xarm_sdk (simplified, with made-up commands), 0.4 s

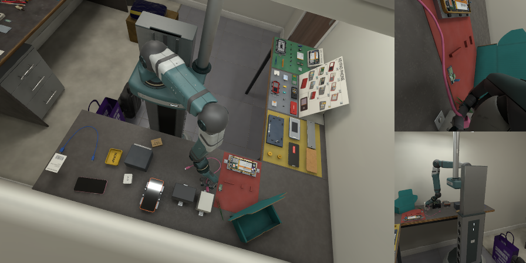R 380 361 44, 57 -5 -82, 2 100 -4, 0, tips 20 39 106, 20 49 103, 7 45 63. Base. Camera 591 208 1102, -45 2 -89, -22 97 14
arm.set_servo_cartesian([380.2, 361.5, 44.2, -177.0, 35.1, -179.5])
arm.set_gripper_position(0)
arm.move_thumb(19.6, 39.3, 105.5)
arm.move_index(20.3, 48.5, 103.4)
arm.move_middle(6.6, 45.2, 62.7)
base.move(0.0, 0.0, 0.0)

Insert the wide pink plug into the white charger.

arm.set_servo_cartesian([388.1, 367.1, 42.4, -177.6, 35.1, -180.4])
arm.move_thumb(21.2, 61.2, 90.0)
arm.move_index(23.3, 34.0, 95.1)
arm.move_middle(6.6, 44.4, 63.3)
base.move(0.2, 0.0, 0.0)
